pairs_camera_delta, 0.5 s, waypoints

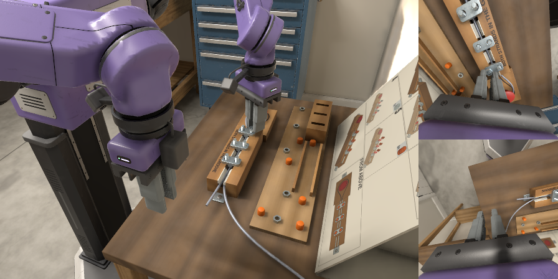R -68 81 445, 5 80 60, 43 -56 71, 18. L 106 -36 719, 5 79 61, -55 -48 68, 12. Base. Camera 472, -5 -80 -60

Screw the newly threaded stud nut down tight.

R: position x=+0 y=+0 z=+0 | L: position x=+0 y=+7 z=-9 rotation rx=+3.1 ry=+53.7 rz=+40.6 grip=-12 | base forward=+0 left=+0 turn_left=+0.0
